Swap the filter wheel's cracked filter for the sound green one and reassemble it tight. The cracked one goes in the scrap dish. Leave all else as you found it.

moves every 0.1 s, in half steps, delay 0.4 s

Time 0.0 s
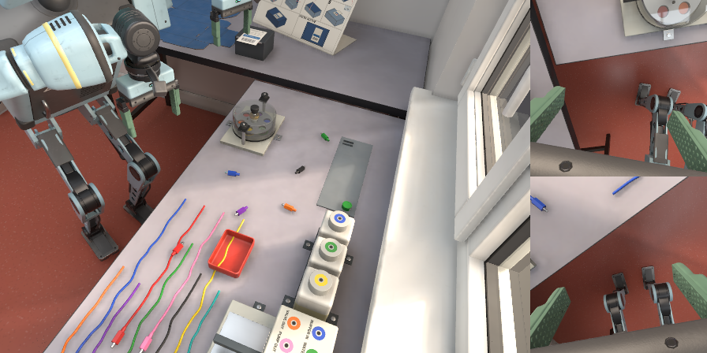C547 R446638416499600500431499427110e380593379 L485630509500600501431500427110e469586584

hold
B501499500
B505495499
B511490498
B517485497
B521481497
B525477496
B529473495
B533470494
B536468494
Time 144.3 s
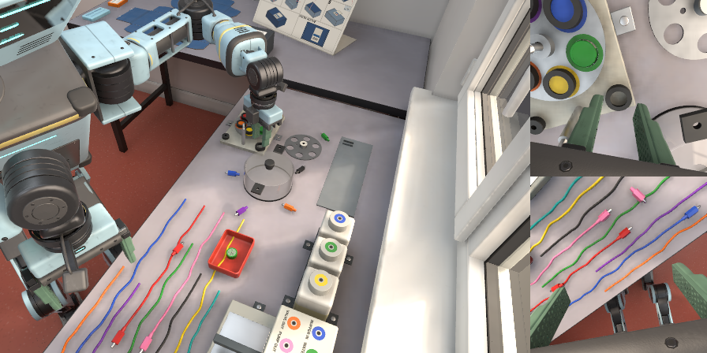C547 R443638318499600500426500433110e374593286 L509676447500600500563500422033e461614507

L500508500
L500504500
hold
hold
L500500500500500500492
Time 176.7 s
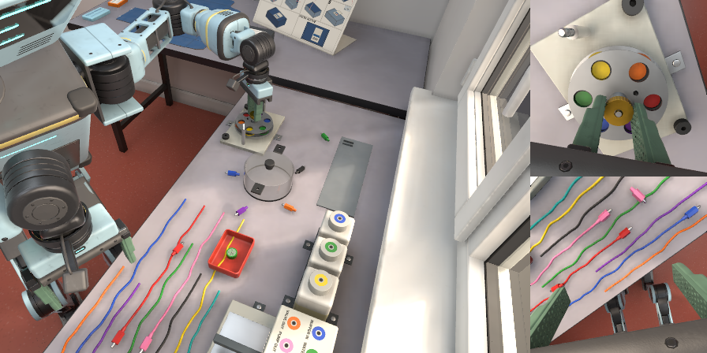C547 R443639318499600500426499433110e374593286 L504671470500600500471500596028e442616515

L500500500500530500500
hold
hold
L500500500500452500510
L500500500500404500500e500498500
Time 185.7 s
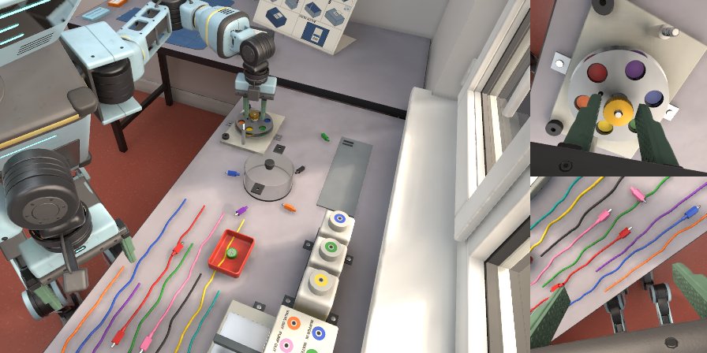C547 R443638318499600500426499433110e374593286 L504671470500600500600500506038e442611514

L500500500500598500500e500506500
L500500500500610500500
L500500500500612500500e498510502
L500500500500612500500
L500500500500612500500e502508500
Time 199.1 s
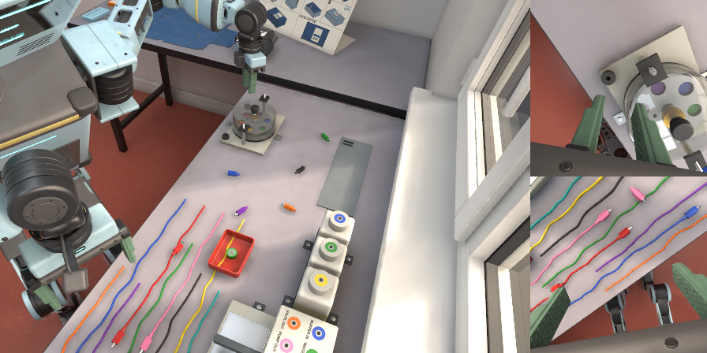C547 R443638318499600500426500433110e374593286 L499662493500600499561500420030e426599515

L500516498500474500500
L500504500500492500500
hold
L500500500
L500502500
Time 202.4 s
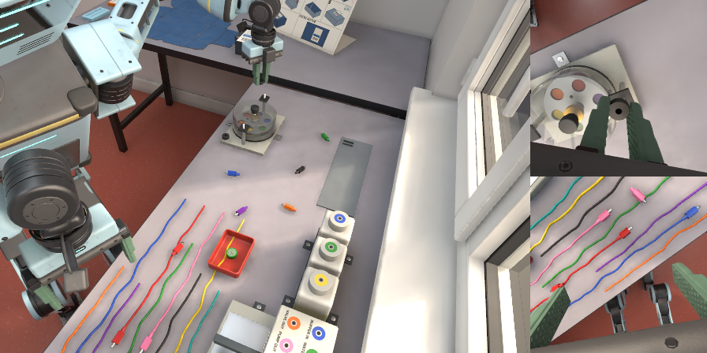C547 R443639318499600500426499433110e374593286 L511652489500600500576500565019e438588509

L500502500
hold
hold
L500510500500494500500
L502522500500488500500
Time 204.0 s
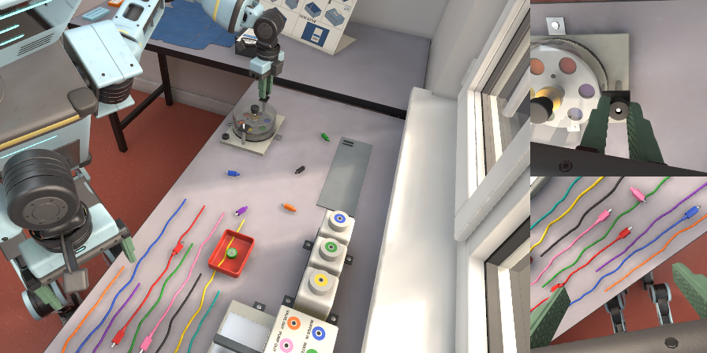C547 R443638318499600500426500433110e374593286 L512664489500600500559500581019e441589509

L502504500500616500500
L502504500500618500500e499526510
L502504500500620498500
L502504500500620498500
L502504500500618500500e498524508
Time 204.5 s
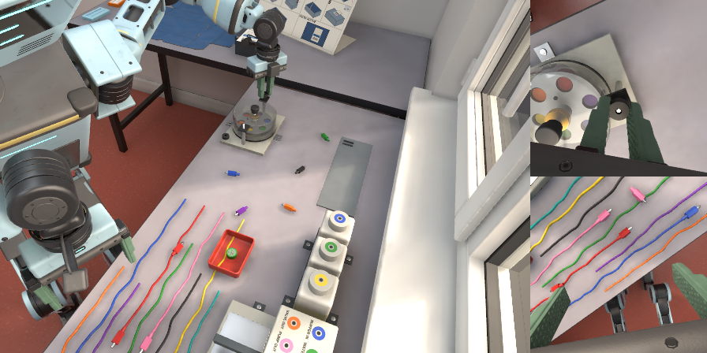C547 R443638318499600500426500433110e374593286 L512664489500600500593500536019e440592510

L502504500500618500500
L502504500500620498500
L502504500500620498500e496522506
L502504500500620500500
L502504498500620500500
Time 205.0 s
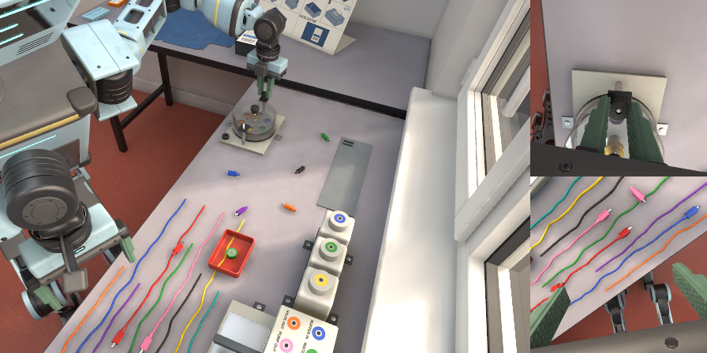C547 R443638318499600500426500433110e374593286 L512664489500600500574500433019e440598513

L502504498500618498500e500520504
L502504498498618500500
L502504498498618500500
L502504498500620500500e498520504
L502504498500620500500
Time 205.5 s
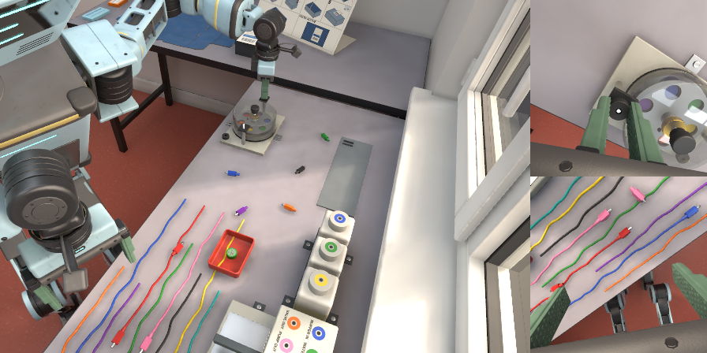C547 R443638318499600500426500433110e374593286 L512664489500600500472500404019e440603514

L502504498498620500500
L502504498498620498500e500514502
L502504498498618500500
L502504498500620500500e500514502
L502504498500620498500
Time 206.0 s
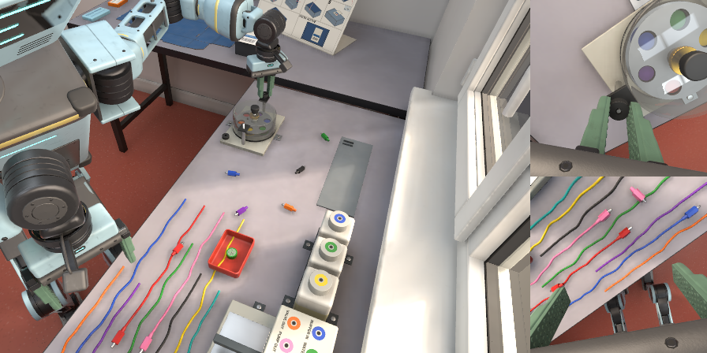C547 R443638318499600500426500433110e374593286 L512664489500600500402500483019e440606514

L502504498498620500500e500514502
L502502498498620500500
L502502498500618500500e498512502
L502502498500610498500
L502502498498570500500
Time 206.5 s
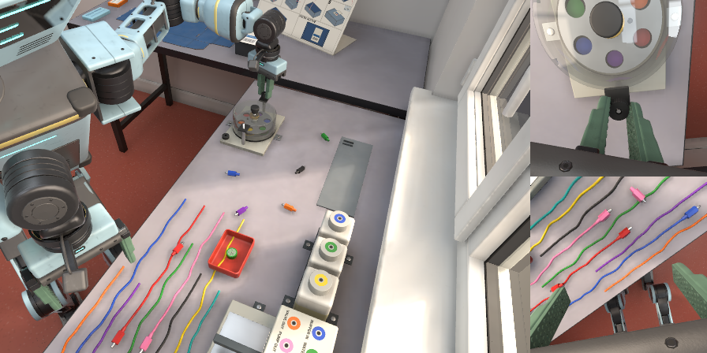C547 R443638318499600500426500433110e374593286 L512664489500600500441500581019e440610515

hold
L502502498500504500500
hold
L502502498498492498510
L500502498500450498500e500502500
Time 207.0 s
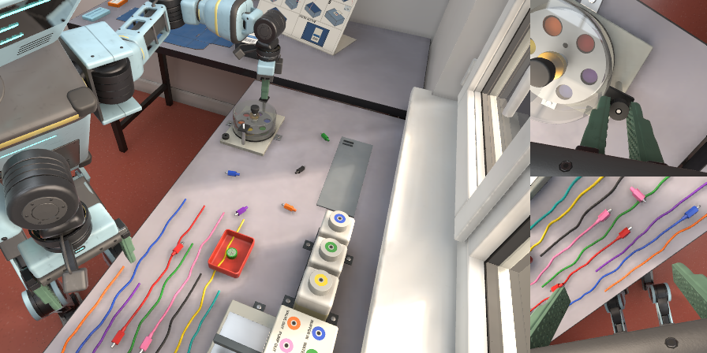C547 R443638318499600500426500433110e374593286 L512664489499600500512500599019e440611515

L500502498500408500500
L500500500500388500500
L500500502500382500500e498494500
L500500500500382500500
L500500500500384500500
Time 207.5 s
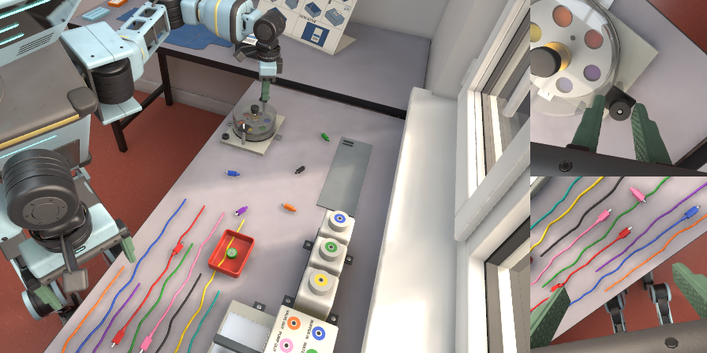C547 R443638318499600500426499433110e374593286 L512665488500600500477500597029e440611515

L500500500500384500500e500490498
L500500500500384500500
L500500500500384500500e502490498
L500498500500382500500
L500500500500382500500e502490498
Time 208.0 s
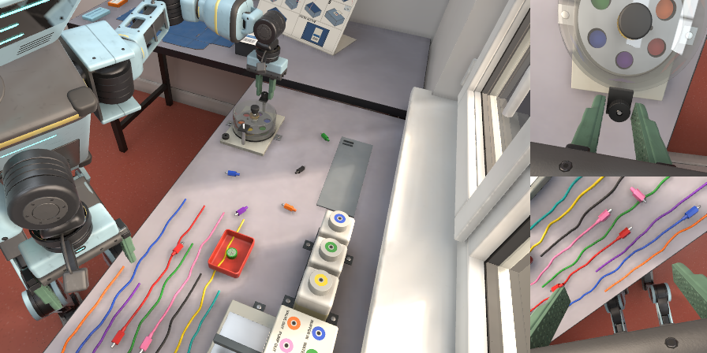C547 R443639318499600500426499433110e374593286 L512665488500600500403500523029e440608514

L500500500500382500500
L500500500498382500500
L500500500498384500500e500490498
L500500500500382500500
L500500500500382502500e504486496
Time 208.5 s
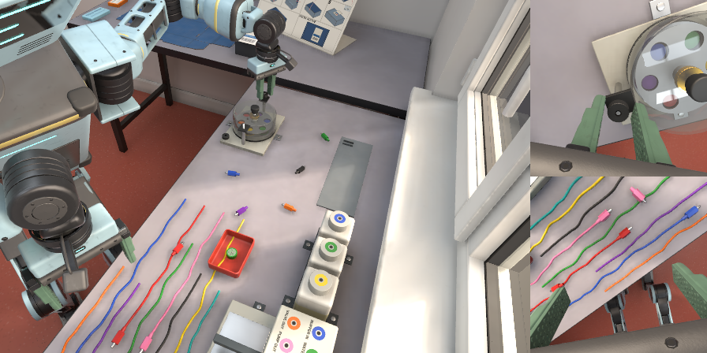C547 R443638318499600500426499433110e374593286 L512665488500600500436500423029e440605514

L500500500500384500500
L500500500500384500500e502486496
L500500502500384500500
L500500500500382500500e500484496
L500500500500382500500
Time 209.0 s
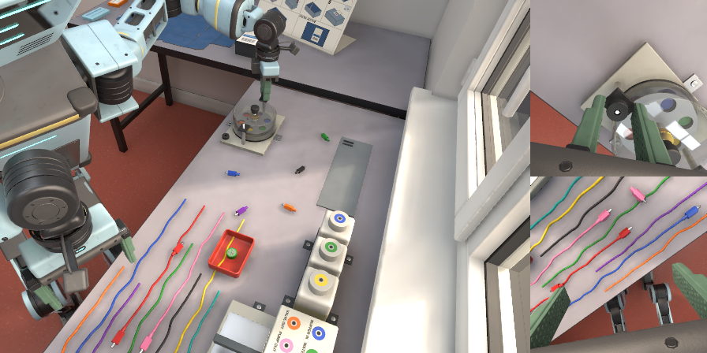C547 R443639318499600500426499433110e374593286 L512665488500600500540500408029e440600513

L500500500500382500500
L500500500500382500500e502482494
L500500500500384500500
L500500500500384500500
L500498500500398500471e502482494
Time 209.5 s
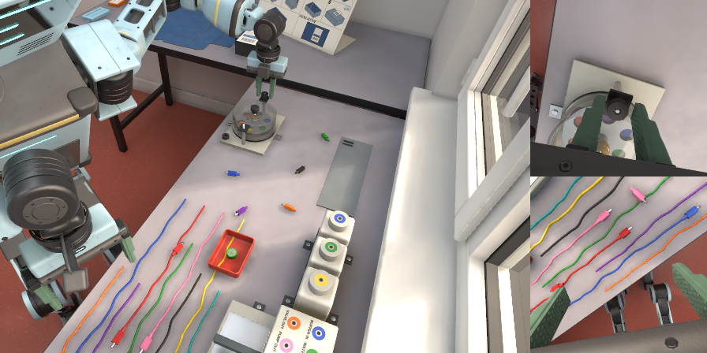C547 R443638318499600500426499433110e374593286 L512665488500600500600500495029e440595511

L500498500500480500500
L500500500500568500500
L500500500500610498500e496524508
L500500500500618500500
L502500500500616500500
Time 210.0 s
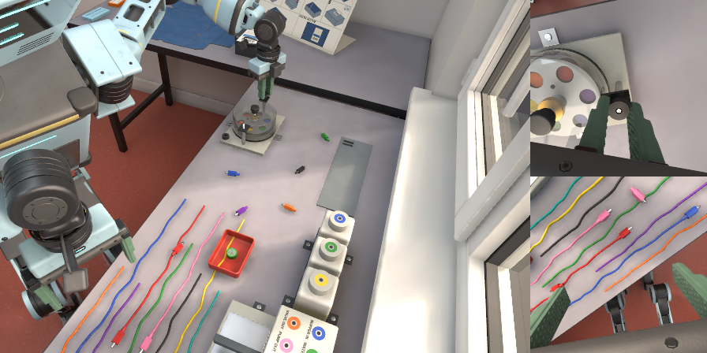C547 R443638318499600500426500433110e374593286 L512665488500600500574500568020e441591510

L502500500500618500500e498524508
L502500500500618500500
L502500500498616500500
L502500500498618500500e498520506
L504500500500618498500
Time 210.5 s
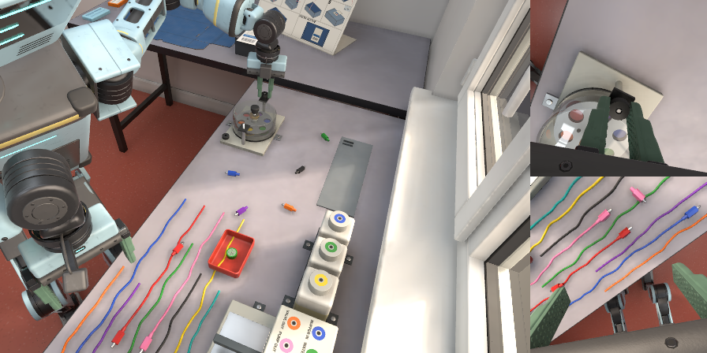C547 R443638318499600500426500433110e374593286 L512665488500600500595500468019e440597512

L504500500500618498500e500520504
L504500500500618498500
L504500498500616498500
L504500498498618498500e500518504
L504500498498618500500
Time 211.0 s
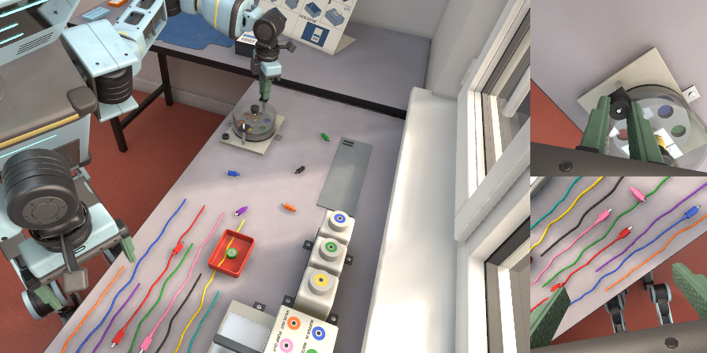C547 R443639318499600500426500433110e374593286 L512665489500600500513500401019e440602513

L504500498498618498500e502518502
L504500496498618498500
L504500496498616500500e502514502
L502500496498616500500
L502500496498618498500e500514502
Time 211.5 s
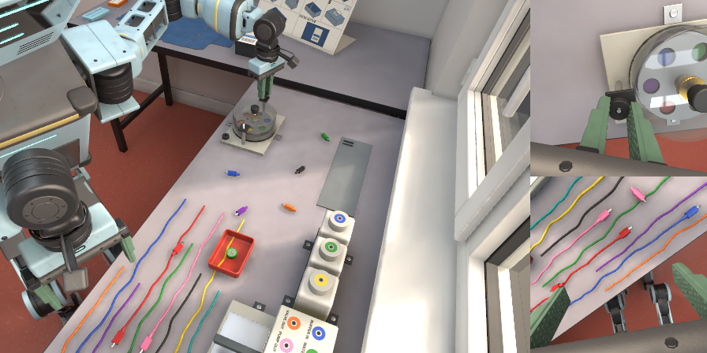C547 R443639318499600500426500433110e374593286 L512665489500600500417500444019e440606514

L502500496498618500500
L502500496498618500500e500512502
L502500496498616498500
L500500496500618500500e500512502
L500500496500618500500
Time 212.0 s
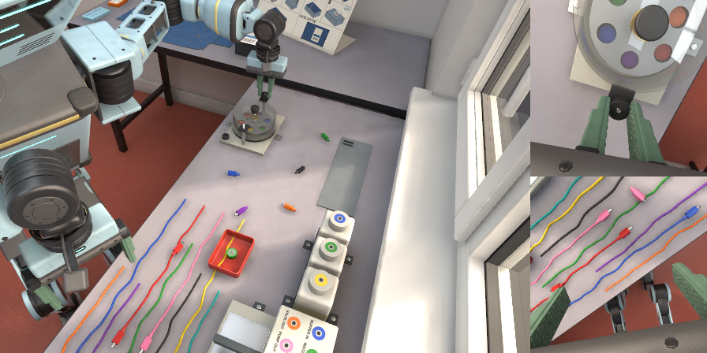C547 R443638318499600500426499433110e374593286 L512665489500600500412499548019e440609515

L500500496498610500500e502508500
L500500498498570500500
L500500498
L500500498498504500500
hold
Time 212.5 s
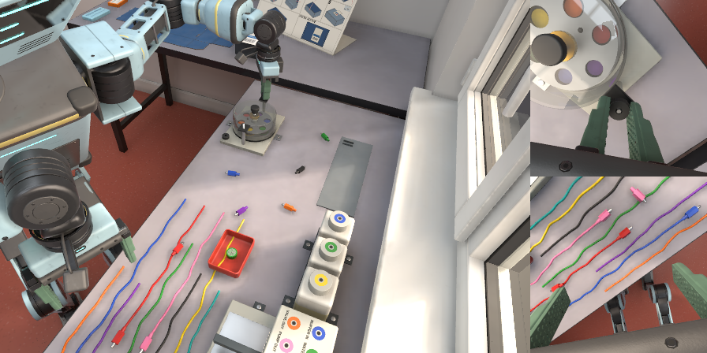C547 R443639318499600500426499433110e374593286 L512665489500600500501500600019e440611515

hold
L500500498500450500510e500500500
L500500498500400500500
L500500498498382500500e498494500
L500500500498382500500
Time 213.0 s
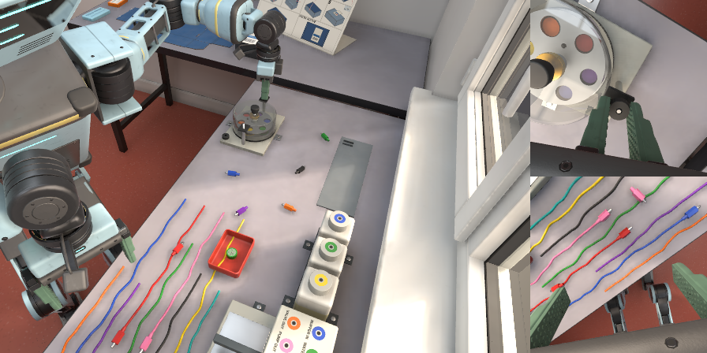C547 R443638318499600500426499433110e374593286 L512665489500600500513500599019e440611515

L500500502500384500500e496492500
L500500502500382500500
L500500500500382500500e502490498
L500500500500382500500
L500500500500384500500e502490498
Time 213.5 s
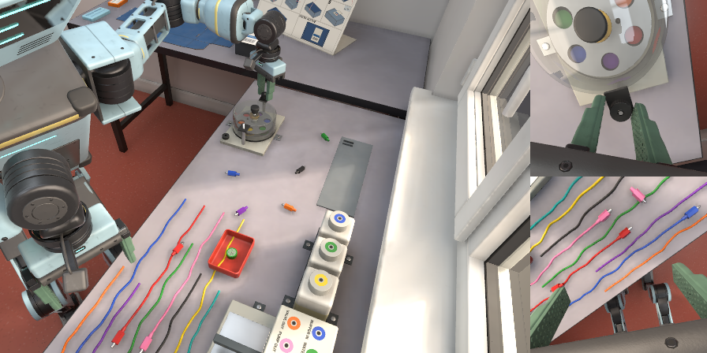C547 R443638318499600500426499433110e374593286 L512665489500600500422500562029e440609515

L500500500500384502500
L500500500500384500500e502492498
L500500500500382500500
L500500500500382500500
L500500500500384500500e500488498
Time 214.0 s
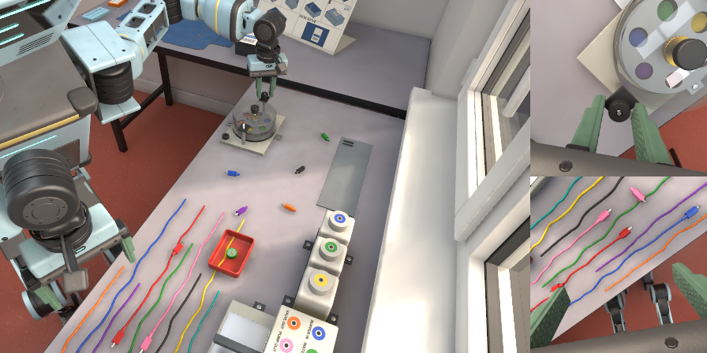C547 R443638318499600500426499433110e374593286 L512665489500600500409500458029e440606514

L500500500500382500500
L498500500500382500500e500488498
L498500500500382500500
L500500500498382500500
L500500500498382500500e500486496
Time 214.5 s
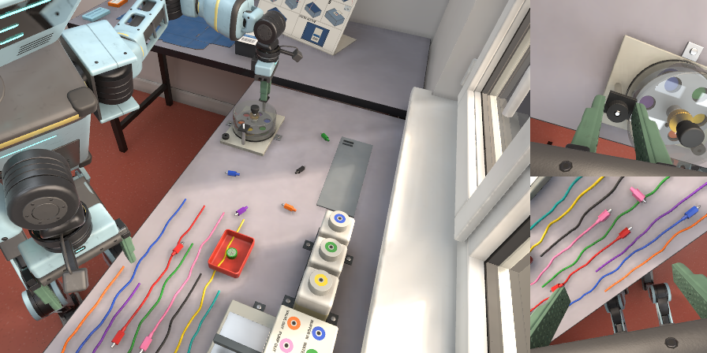C547 R443638318499600500426499433110e374593286 L512665488500600500497500400029e440602513

L500500500500384500500
L500500500500384500500e502484494
L500500500500384500500
L500500500500384500500e502482494
L500500500500384500500
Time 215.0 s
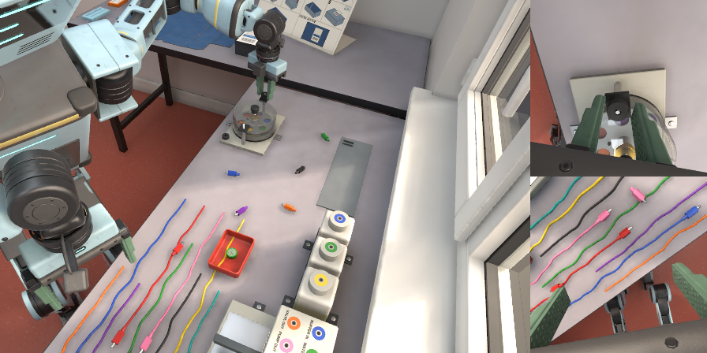C547 R443639318499600500426499433110e374593286 L512665488500600500588500453029e440598512

L500500500500382500500
L500500500500398500470e502482494
L500498500500482500500
L500500500500568500500
L500500500500610500500e496522508
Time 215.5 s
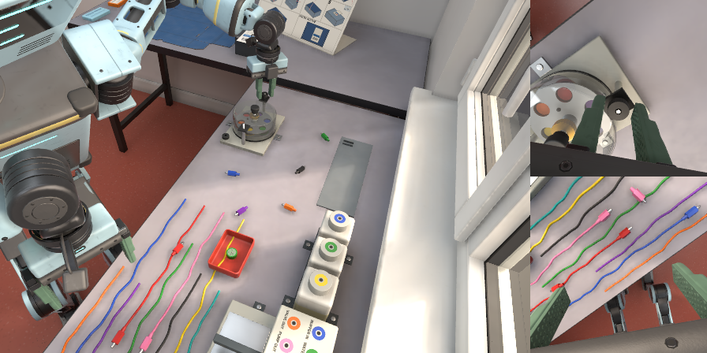C547 R443638318499600500426499433110e374593286 L512665488500600500582500558029e441592510

L500500500500618500500
L502500500500618500500e498526508
L502500500500618500500
L502500500500618500500
L502500500500618500500e500520506
